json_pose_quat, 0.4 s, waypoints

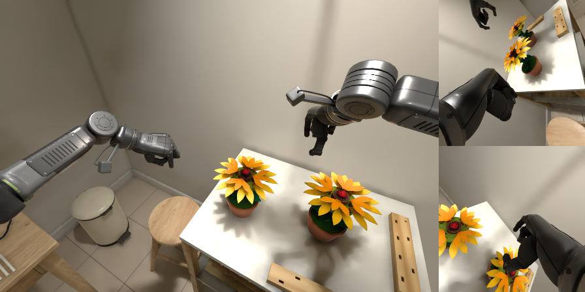R 411 -364 1130, 0 0 -100, 91 -41 0, 40, tips 15 10 115, 15 85 117, 6 43 74, -10 40 66, -21 39 60. L 560 -6 1010, 20 -26 -95, 23 95 -21, 0, tips 21 -44 80, 18 -47 124, 6 -44 74, -10 -40 66, -22 -39 60. Base. Head -16 39. Camera 77 -26 1464, 74 -21 -64, -28 -96 0
{"right": {"position": [0.411, -0.364, 1.130], "rotation": [0.000, -0.841, -0.541, -0.002], "gripper": 0.040, "thumb": [0.015, 0.010, 0.115], "index": [0.015, 0.085, 0.117], "middle": [0.006, 0.043, 0.074], "ring": [-0.010, 0.040, 0.066], "little": [-0.021, 0.039, 0.060]}, "left": {"position": [0.560, -0.006, 1.010], "rotation": [0.113, 0.104, 0.981, -0.119], "gripper": 0.000, "thumb": [0.021, -0.044, 0.080], "index": [0.018, -0.047, 0.124], "middle": [0.006, -0.044, 0.074], "ring": [-0.010, -0.040, 0.066], "little": [-0.022, -0.039, 0.060]}, "base": [0.000, 0.000, 0.000], "head": [-0.281, 0.682]}

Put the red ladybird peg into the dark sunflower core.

{"done": true}
